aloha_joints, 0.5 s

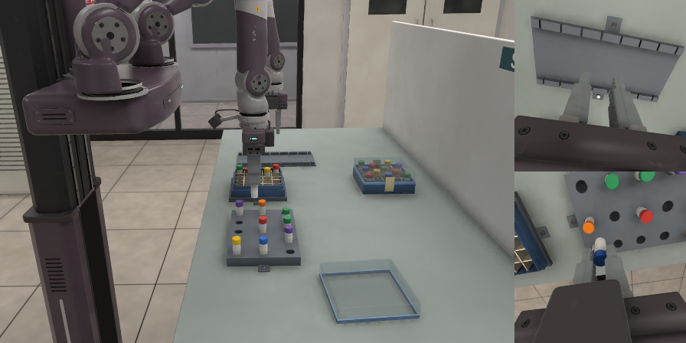R joints -24 37 29 114 2 1 23, 327 -68 121, -1 0 -100, -1 -100 0, 16. L joints 32 57 4 105 0 14 -123, 388 397 105, -1 0 -100, 100 -1 -1, 26. Torso joints 880. Base. Camera 330 -1056 510, 0 94 -35, 100 -1 -1
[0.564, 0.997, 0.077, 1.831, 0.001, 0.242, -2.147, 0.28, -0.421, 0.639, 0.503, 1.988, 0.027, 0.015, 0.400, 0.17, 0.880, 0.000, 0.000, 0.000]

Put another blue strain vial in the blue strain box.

[0.564, 1.018, 0.034, 1.857, 0.003, 0.239, -2.148, 0.28, -0.687, 0.797, 0.427, 1.580, 0.001, 0.336, 0.690, 0.00, 0.880, 0.000, 0.000, 0.000]
